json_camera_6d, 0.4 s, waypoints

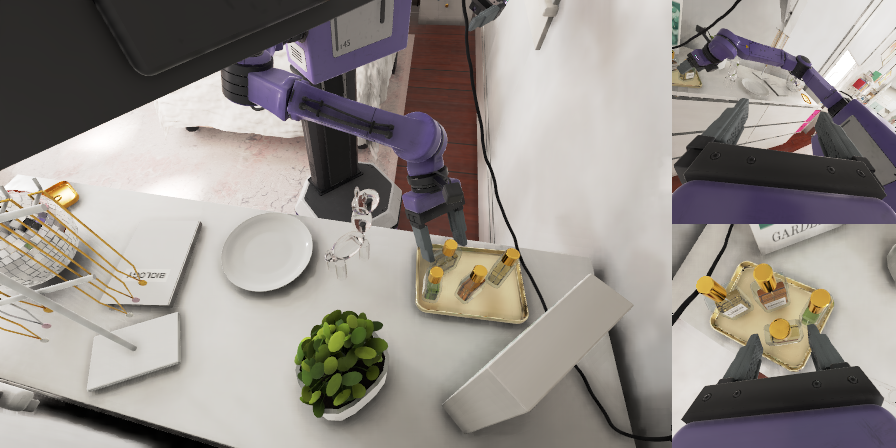R 205 42 636, 31 89 34, -89 40 -21, 64. L 272 -481 740, -79 56 -26, -61 -77 18, 94. Camera 619, -7 -59 -80
{"right": {"position": [0.205, 0.042, 0.636], "rotation": [0.327, 0.239, -0.914, -0.892, 0.398, -0.215], "gripper": 0.064}, "left": {"position": [0.272, -0.481, 0.740], "rotation": [0.098, -0.300, -0.949, -0.609, -0.772, 0.181], "gripper": 0.094}}

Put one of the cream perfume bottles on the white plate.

{"right": {"position": [0.208, 0.049, 0.638], "rotation": [0.325, 0.236, -0.916, -0.892, 0.398, -0.215], "gripper": 0.064}, "left": {"position": [0.272, -0.481, 0.740], "rotation": [0.098, -0.301, -0.949, -0.609, -0.772, 0.182], "gripper": 0.094}}
